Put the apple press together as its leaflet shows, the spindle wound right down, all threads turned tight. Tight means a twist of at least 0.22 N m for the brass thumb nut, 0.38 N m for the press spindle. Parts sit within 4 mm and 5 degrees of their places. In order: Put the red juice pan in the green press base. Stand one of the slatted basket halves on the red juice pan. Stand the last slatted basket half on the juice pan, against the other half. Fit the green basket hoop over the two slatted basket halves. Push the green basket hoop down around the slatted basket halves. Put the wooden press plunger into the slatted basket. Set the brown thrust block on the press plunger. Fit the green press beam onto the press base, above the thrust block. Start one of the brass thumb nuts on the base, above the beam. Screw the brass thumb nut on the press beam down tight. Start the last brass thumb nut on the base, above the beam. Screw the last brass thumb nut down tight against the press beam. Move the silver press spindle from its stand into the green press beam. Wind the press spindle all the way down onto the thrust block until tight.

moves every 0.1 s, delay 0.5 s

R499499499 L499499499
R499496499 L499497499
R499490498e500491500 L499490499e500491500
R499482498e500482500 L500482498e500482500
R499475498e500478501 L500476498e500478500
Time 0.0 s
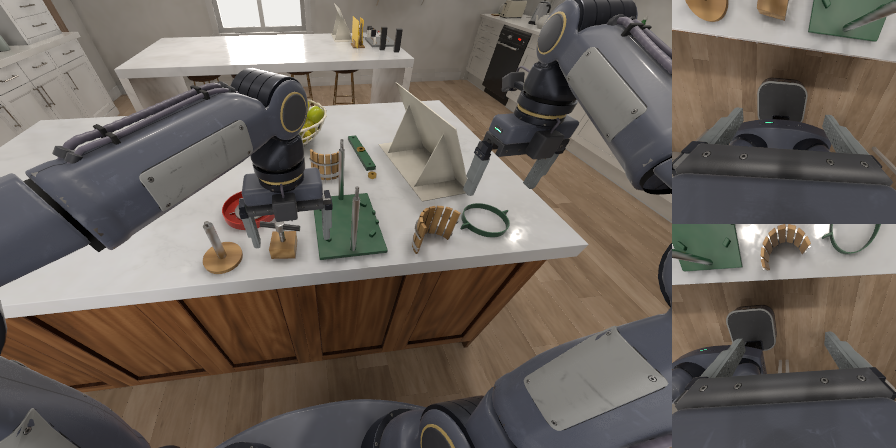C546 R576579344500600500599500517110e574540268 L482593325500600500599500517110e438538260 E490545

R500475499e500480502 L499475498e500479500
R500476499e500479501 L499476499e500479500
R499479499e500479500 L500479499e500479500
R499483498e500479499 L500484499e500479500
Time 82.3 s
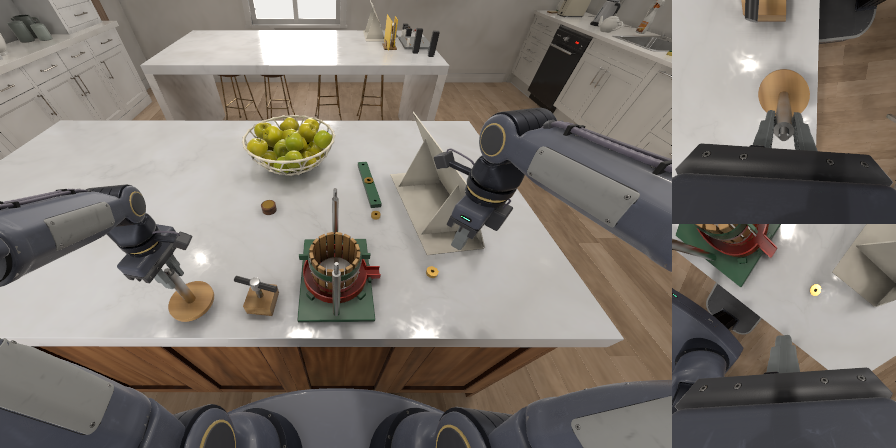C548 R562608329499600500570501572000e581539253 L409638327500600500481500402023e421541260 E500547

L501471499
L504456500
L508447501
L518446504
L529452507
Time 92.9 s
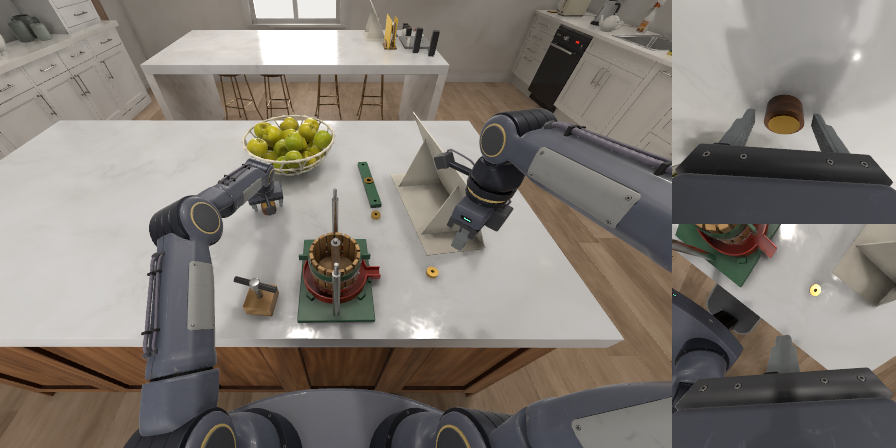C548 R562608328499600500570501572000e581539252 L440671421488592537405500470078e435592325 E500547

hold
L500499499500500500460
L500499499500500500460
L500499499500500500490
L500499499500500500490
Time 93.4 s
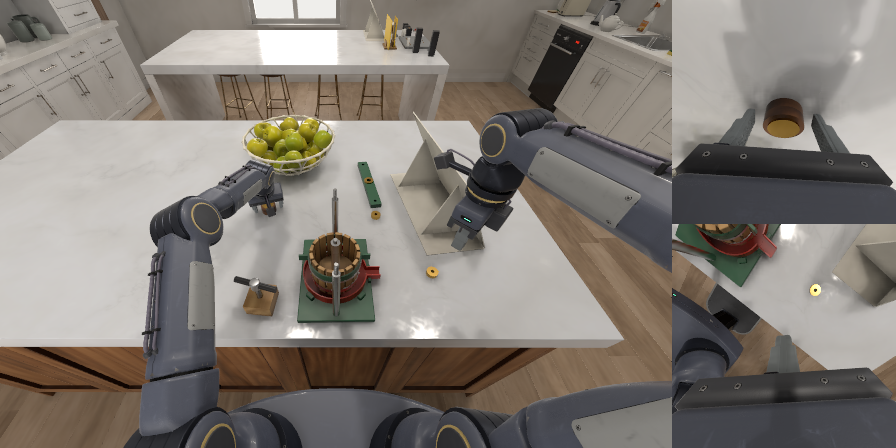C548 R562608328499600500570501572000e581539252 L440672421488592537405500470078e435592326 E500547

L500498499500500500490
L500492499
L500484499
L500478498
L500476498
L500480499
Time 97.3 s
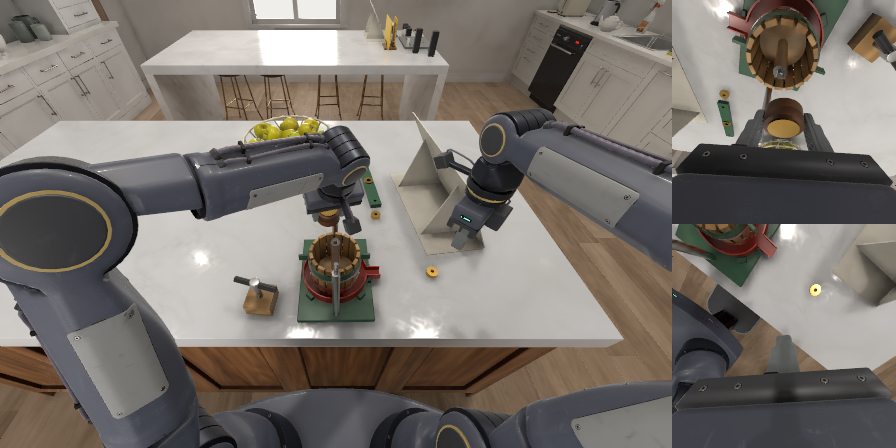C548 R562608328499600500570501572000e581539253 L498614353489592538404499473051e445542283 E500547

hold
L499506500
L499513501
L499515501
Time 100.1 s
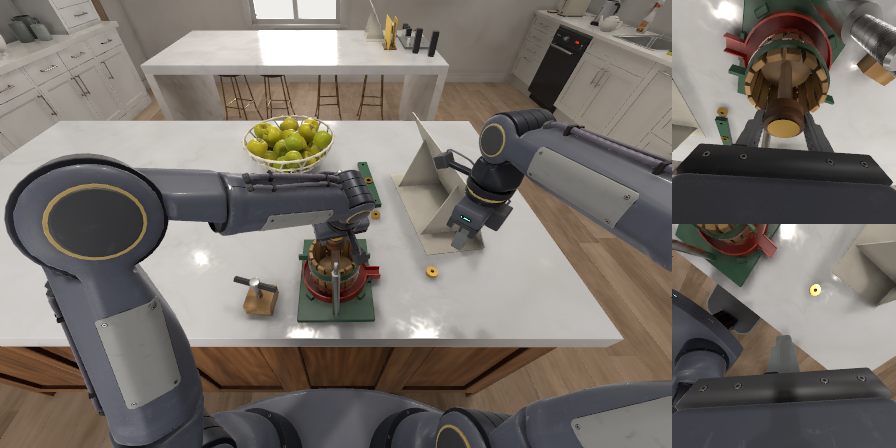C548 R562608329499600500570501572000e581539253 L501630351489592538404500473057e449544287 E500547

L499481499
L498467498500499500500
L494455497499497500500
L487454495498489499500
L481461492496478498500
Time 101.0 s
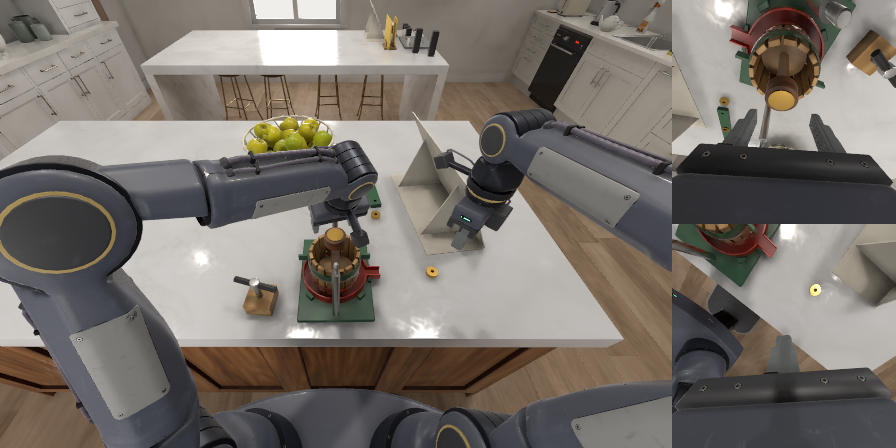C548 R562608328499600500570501572000e581539253 L499615350488592536405500469072e446542283 E500547

L470493487496467495500
L468497486497467495500
L468499486498468494500
L467499487498467494500
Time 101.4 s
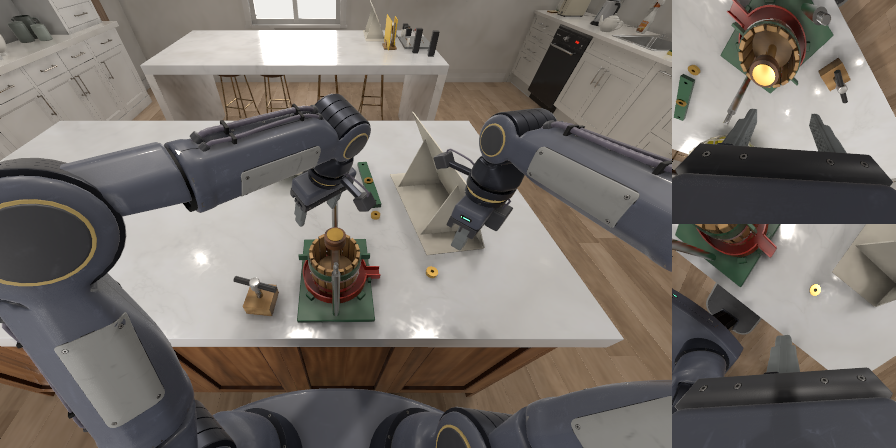C548 R562608328499600500570501572000e581539253 L489604346479595522427500431072e445541280 E500547

L468499487499468494500
L467500487500468494500
L466499487501469494500
L464499487502468494500
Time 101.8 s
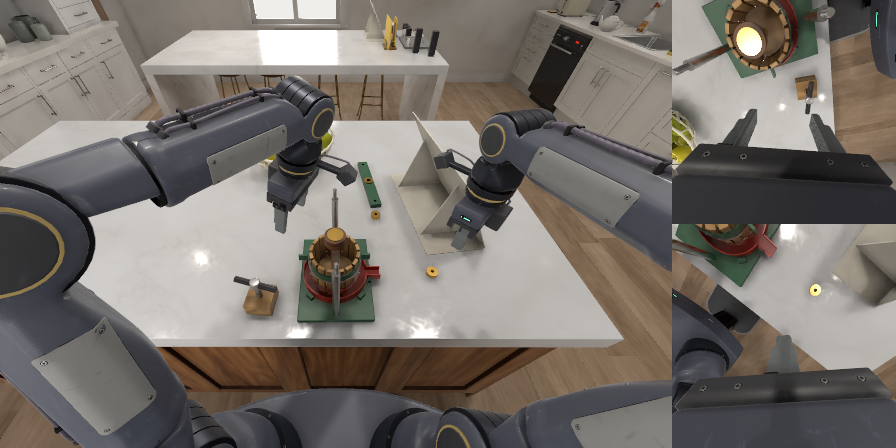C548 R562608328499600500570501572000e581539253 L476601341480598506469500405072e441540276 E500547

L463500486502469494500
L464500487502473495500
L468499489502479497500
L477499492502486498500
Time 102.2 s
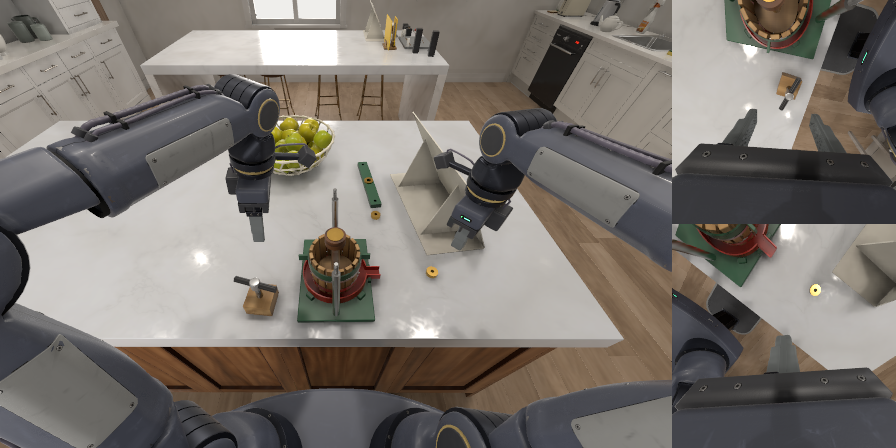C548 R562608328499600500570501572000e581539253 L462601336489599498518500402072e433539269 E500547

L487499495501492499500
hold
hold
L500500499
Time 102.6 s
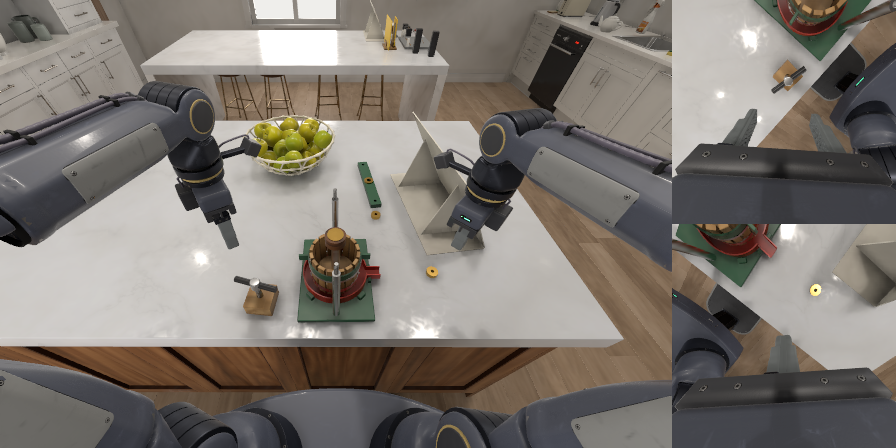C548 R562608329499600500570501572000e581539253 L446601331498600498558500419072e426538257 E500547

hold
B499497500
B494489500
B488477500
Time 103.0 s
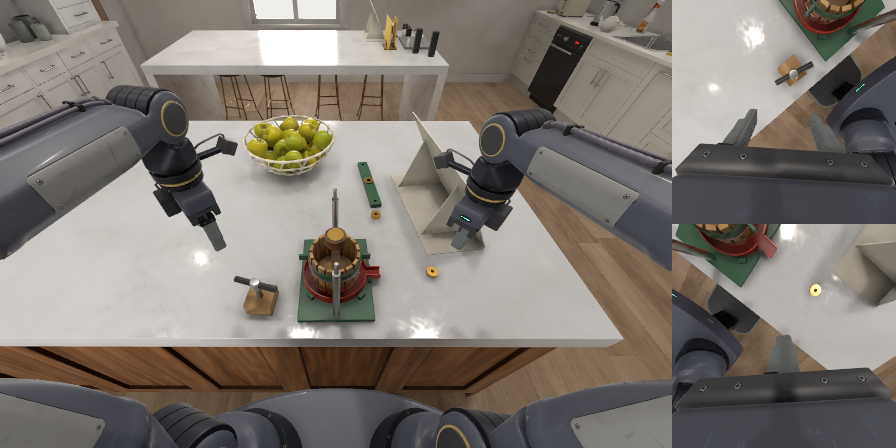C548 R562608329499600500570501572000e581539253 L441601329500600500566500425072e424539253 E500547

B482466499
L505497497 B478457499
B474450499
B472446499
B472446499
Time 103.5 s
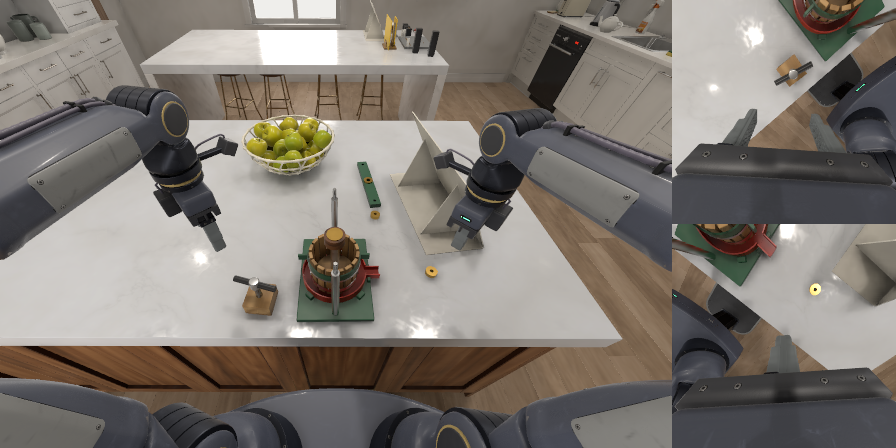C548 R562608328499600500570501572000e582539252 L442602329500600499566499425072e425539252 E500547

B473449499
B476453499
B480461500
B485471500
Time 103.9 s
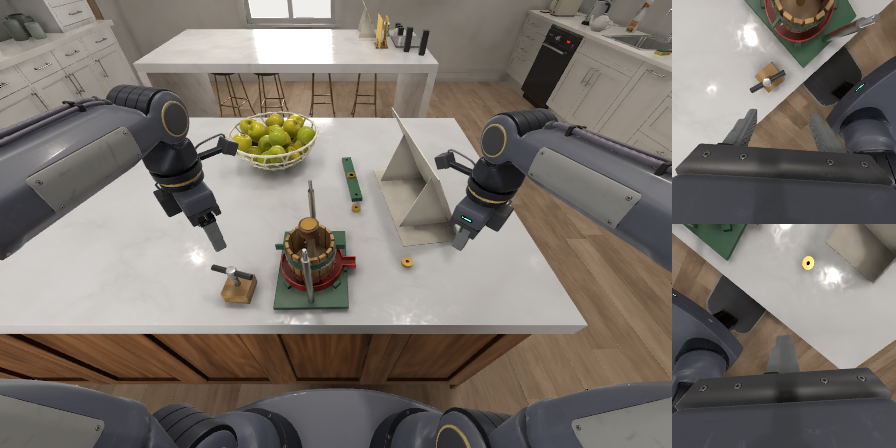C548 R562608328499600500570501572000e582539253 L442601329500600500566500425072e425539253 E500547

B491483500
hold
hold
hold
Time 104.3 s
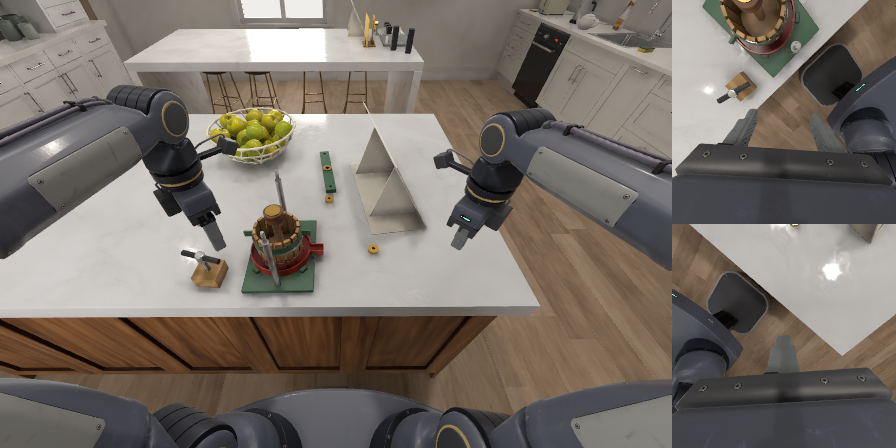C548 R561608329499600500570501572000e580539254 L441601329500600500566500425072e424539254 E500547

hold
hold
hold
hold
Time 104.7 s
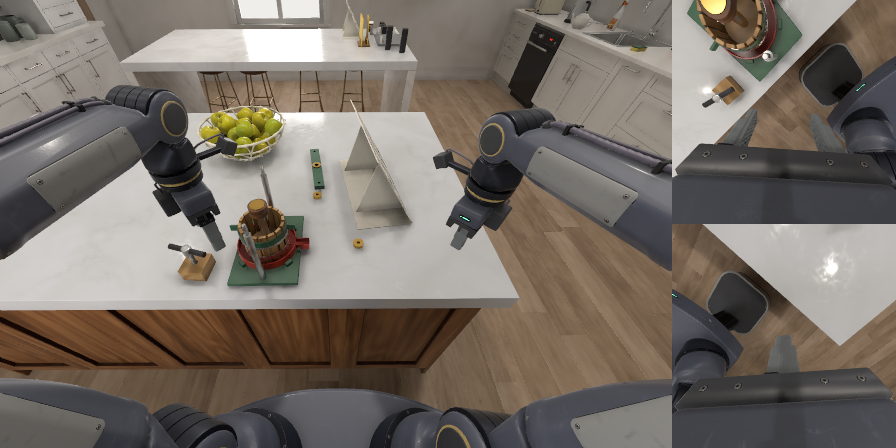C548 R561608329499600500570501572000e580539254 L441601329500600500566500425072e423539254 E500547

hold
B500501498
B499502492
B499504485
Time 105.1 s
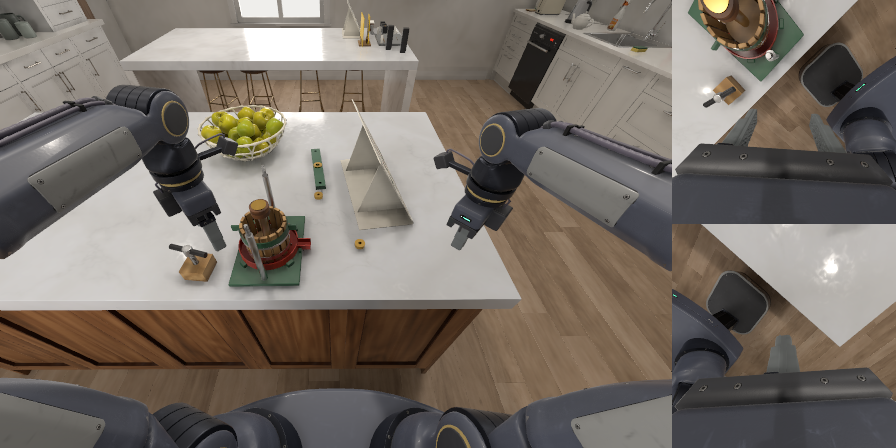C548 R562608329499600500570501572000e581539253 L441601329500600500566500425072e424539253 E500547

B498506478
B498509472
B497511465
B497512459
B497513452
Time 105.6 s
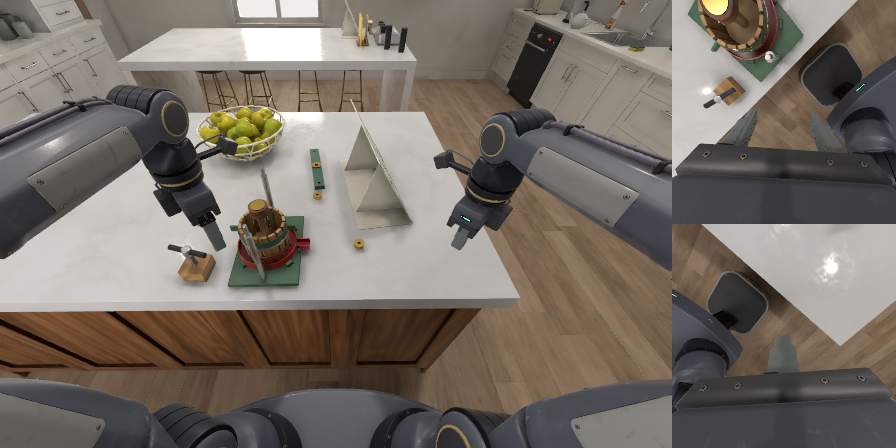C548 R562608329499600500570501572000e581539253 L441601329500600499566500425072e424539253 E500547

B496515446
B496517442
B496519437
B495520432
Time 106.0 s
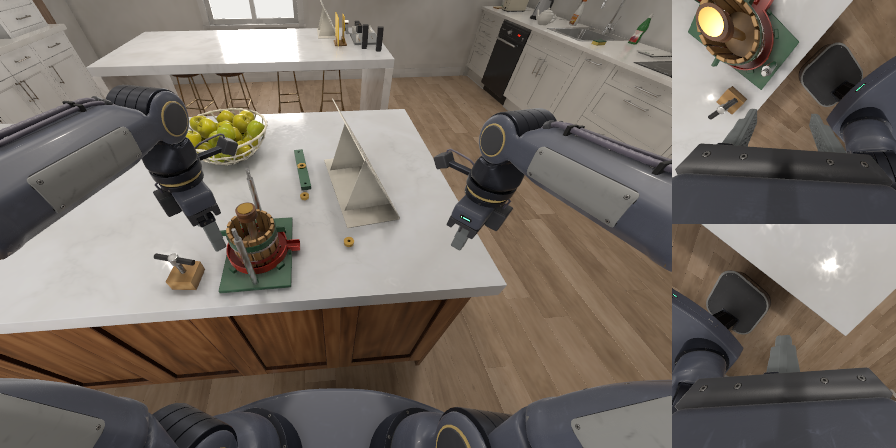C548 R562608329499600500570501572000e581539253 L441601329500600500566500425072e424539253 E500547

B495521427
B495522424
B495523421
B495523420
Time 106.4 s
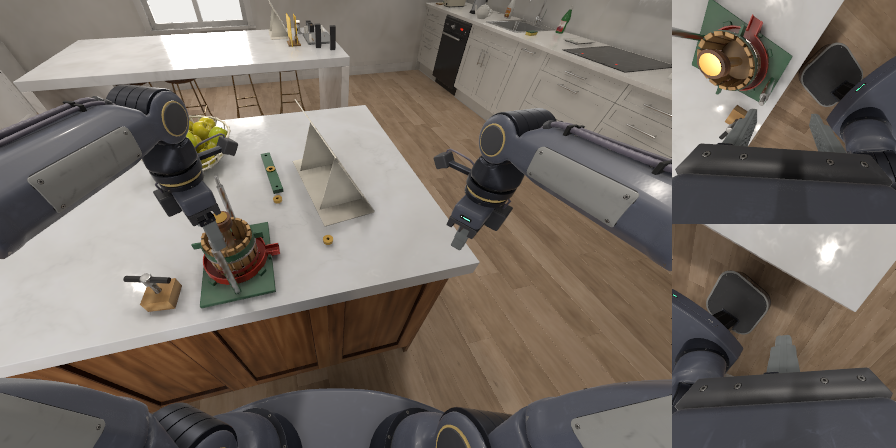C548 R562608329499600500570501572000e581539253 L441601329500600499566500425072e424539253 E500547

B495524417
B495524417
B494524416
B494524417
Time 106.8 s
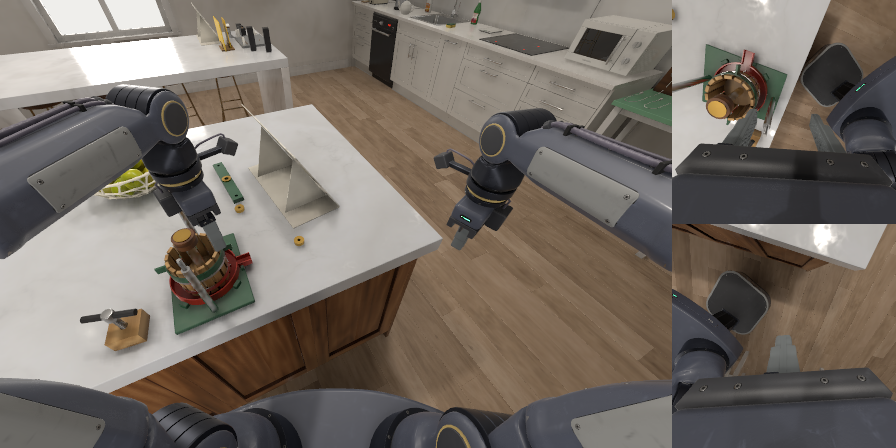C548 R562608329499600500570501572000e581539253 L441601329500600500566500425072e424539253 E500547

B495524416
B495524417
B495523421
B495523423
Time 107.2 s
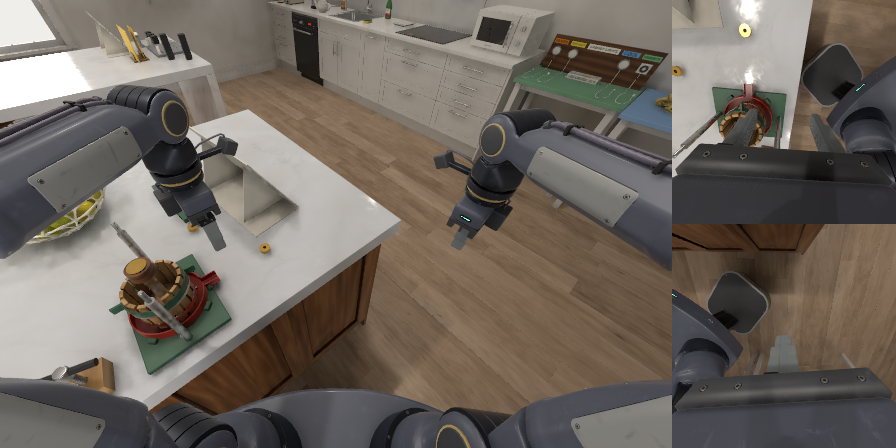C548 R562608329499600500570501572000e581539253 L441601329500600499566500425072e424539253 E500547

B495522425
B495520431
B495519434
B496518439
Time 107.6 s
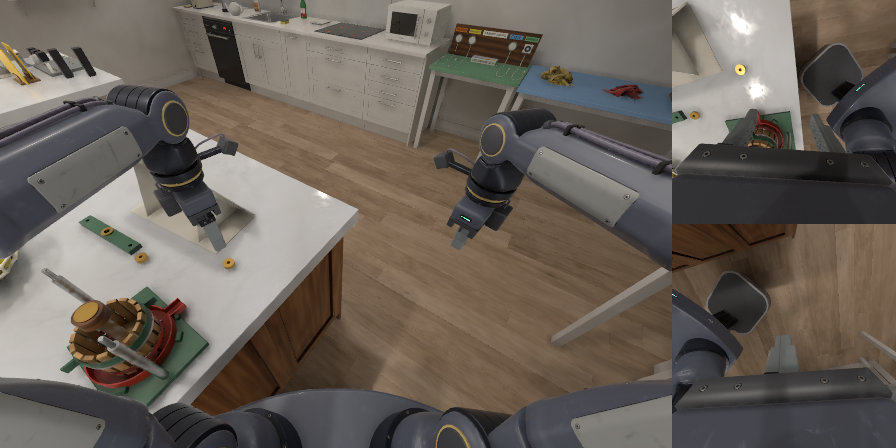C548 R562608329499600500570501572000e581539253 L441601329500600499566500425072e424539253 E500547

B496517443
B496515448
B497512455
B498511461
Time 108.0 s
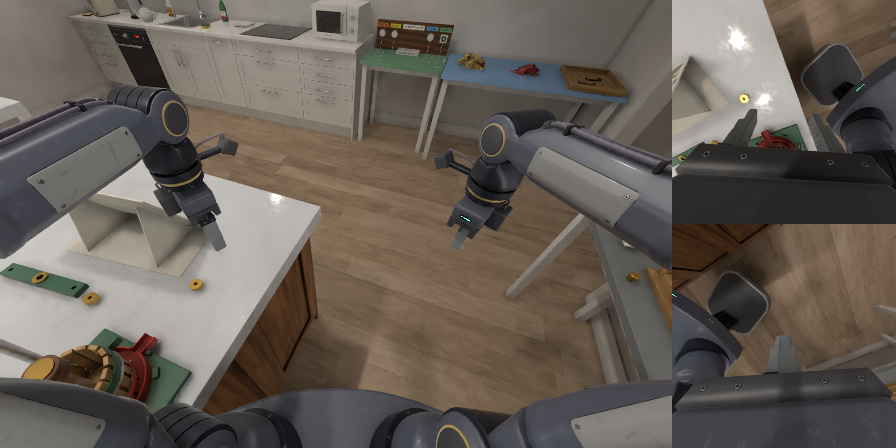C548 R562608329499600500570501572000e581539253 L441601329500600499566500425072e424539253 E500547

B498509468
B498508474
B498506481
B499503488
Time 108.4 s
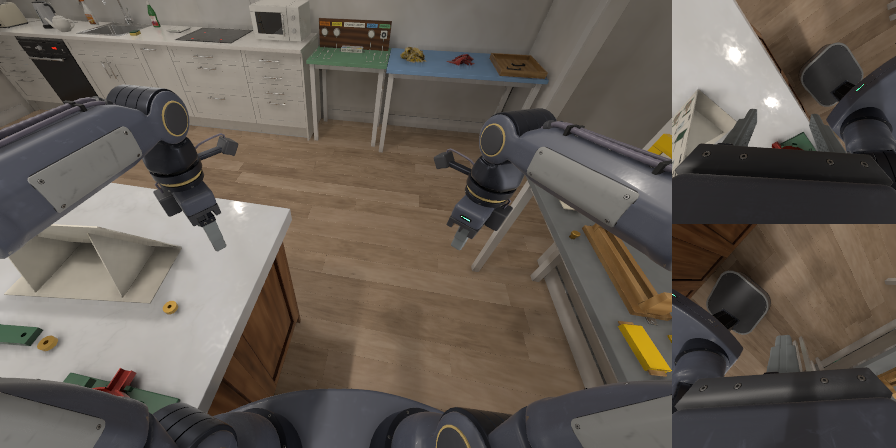C548 R562608329499600500570501572000e581539253 L441601329500600499566500425072e424539253 E500547

hold
hold
hold
hold
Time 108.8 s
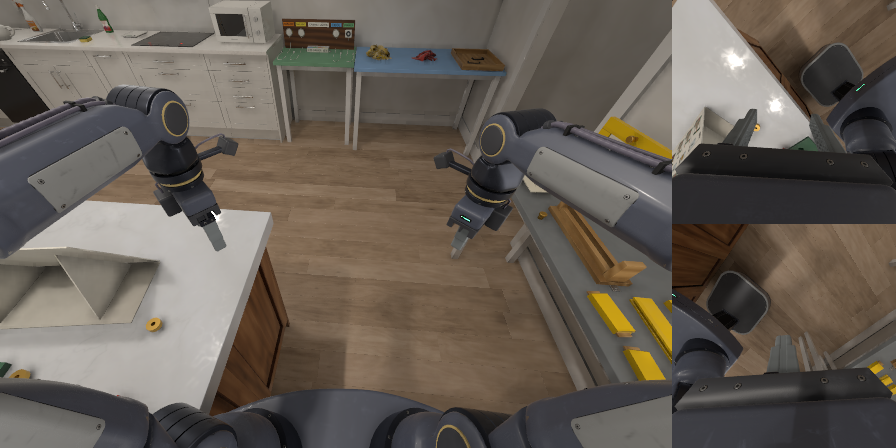C548 R562608329499600500570501572000e581539253 L441601329500600499566500425072e424539253 E500547

E502500
E517500
E545500
E579500
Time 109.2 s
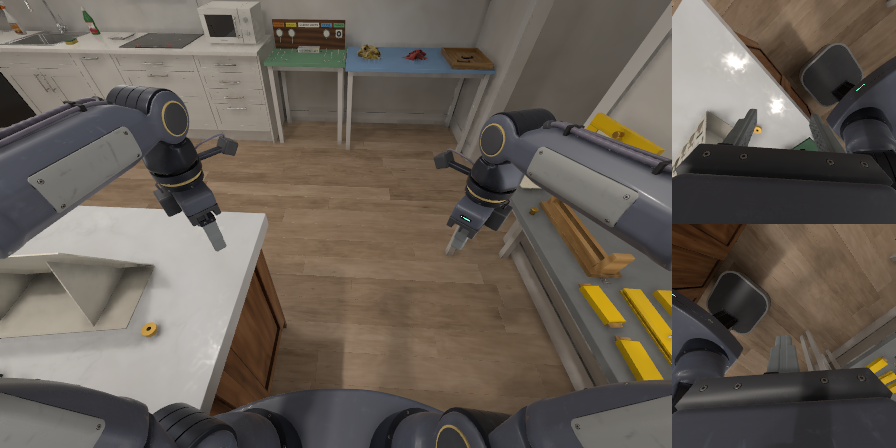C548 R562608329499600500570501572000e581539253 L441601329500600499566500425072e424539253 E500547

E606500
E616500
E606500
E578500
hold
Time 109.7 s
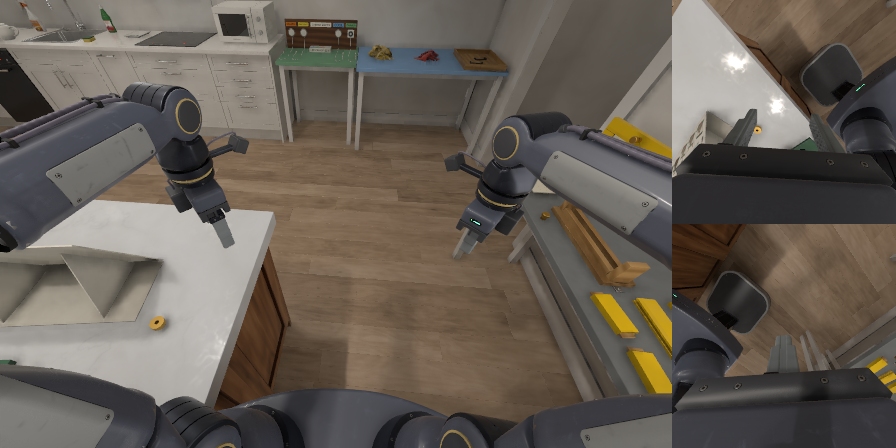C548 R568608324499600500574501567000e583539248 L448601333500600500561500421072e426539258 E504547

hold
hold
hold
hold
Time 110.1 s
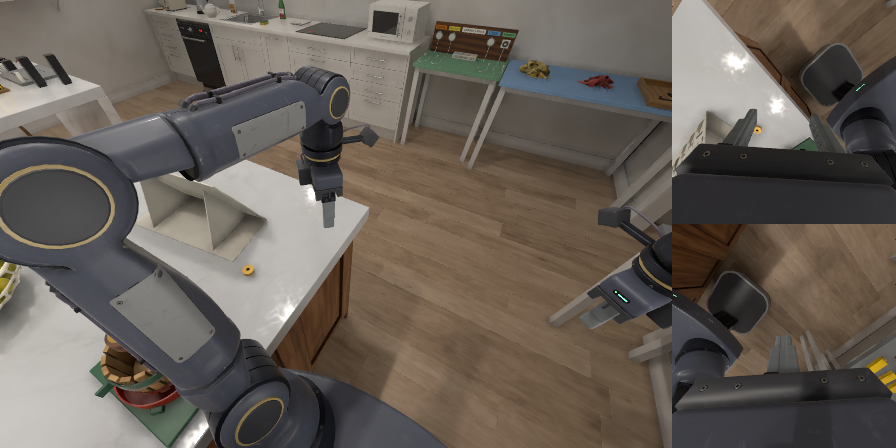C548 R606608284499600500596501527000e584539209 L502601345500600500519500402072e449539288 E530547

hold
hold
L487499504500501500494
L474499509500502501500
